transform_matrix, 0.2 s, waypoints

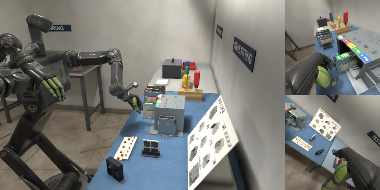R 310 -368 379, 0 0 -100, 100 0 0, 96, tips 15 -12 123, 21 106 124, 4 106 125, -13 107 122, -28 104 102. L 550 106 115, 45 0 -89, -1 -100 -1, 33, tips 15 -23 124, 21 -71 126, 4 -70 125, -13 -71 122, -27 -73 109. Base. Camera 828 -1040 676, -21 91 -37, 98 21 -3
right matrix: 0.000 1.000 -0.001 0.310 1.000 0.000 0.002 -0.368 0.002 -0.001 -1.000 0.379; gripper: 0.096; thumb: 0.015 -0.012 0.123; index: 0.021 0.106 0.124; middle: 0.004 0.106 0.125; ring: -0.013 0.107 0.122; little: -0.028 0.104 0.102
left matrix: 0.894 -0.006 0.448 0.550 -0.008 -1.000 0.002 0.106 0.448 -0.006 -0.894 0.115; gripper: 0.033; thumb: 0.015 -0.023 0.124; index: 0.021 -0.071 0.126; middle: 0.004 -0.070 0.125; ring: -0.013 -0.071 0.122; little: -0.027 -0.073 0.109
base: 0.000 0.000 0.000

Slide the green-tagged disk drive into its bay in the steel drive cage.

right matrix: 0.000 1.000 -0.002 0.310 1.000 0.000 0.002 -0.368 0.002 -0.002 -1.000 0.379
left matrix: 0.893 -0.008 0.450 0.580 -0.009 -1.000 0.001 0.105 0.450 -0.005 -0.893 0.115
